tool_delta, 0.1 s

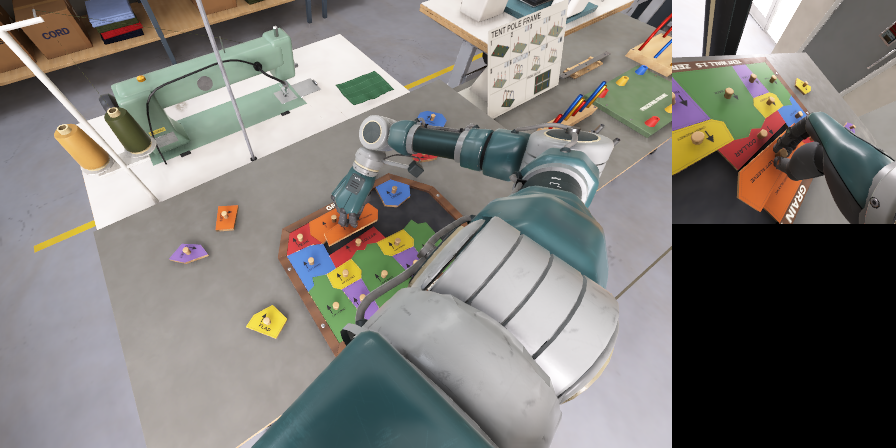R 44 635 388, 0 100 0, -59 0 -81, 3, tips 15 37 125, 24 55 126, 6 56 125, -10 43 56, -22 42 51. Base. Head -44 59. Camera 697, 0 86 51, 100 0 0

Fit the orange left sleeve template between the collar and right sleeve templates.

R500500501500500499497t502510497i498493497m500495498r500500500l501499501 B500500500
